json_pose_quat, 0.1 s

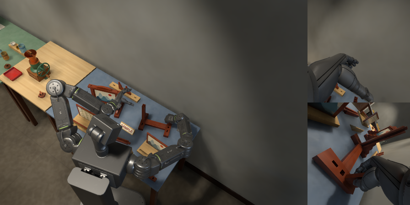R 618 -220 863, 36 1 -93, -3 100 0, 5, tips 10 28 103, 19 46 105, 5 47 104, -8 36 47, -18 35 43. L 439 4 1289, 56 -68 -47, -83 -50 -26, 81, tips 13 10 103, 18 -89 104, 3 -89 105, -11 -90 102, -24 -88 86. Base. Camera -416 -392 2523, 57 17 -81, 33 -94 4
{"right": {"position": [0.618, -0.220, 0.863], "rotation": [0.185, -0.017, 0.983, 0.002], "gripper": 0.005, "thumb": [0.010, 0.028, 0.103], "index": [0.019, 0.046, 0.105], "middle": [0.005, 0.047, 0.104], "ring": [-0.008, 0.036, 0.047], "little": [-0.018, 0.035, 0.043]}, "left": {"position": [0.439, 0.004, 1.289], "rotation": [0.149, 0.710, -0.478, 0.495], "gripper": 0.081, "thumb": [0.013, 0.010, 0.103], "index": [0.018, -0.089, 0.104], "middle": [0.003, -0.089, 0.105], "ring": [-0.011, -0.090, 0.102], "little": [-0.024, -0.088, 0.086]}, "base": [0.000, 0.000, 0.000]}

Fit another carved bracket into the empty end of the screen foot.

{"right": {"position": [0.618, -0.221, 0.860], "rotation": [0.181, -0.018, 0.983, 0.000], "gripper": 0.000, "thumb": [0.018, 0.067, 0.080], "index": [0.015, 0.026, 0.094], "middle": [0.003, 0.028, 0.093], "ring": [-0.008, 0.036, 0.046]}, "left": {"position": [0.441, 0.003, 1.289]}}
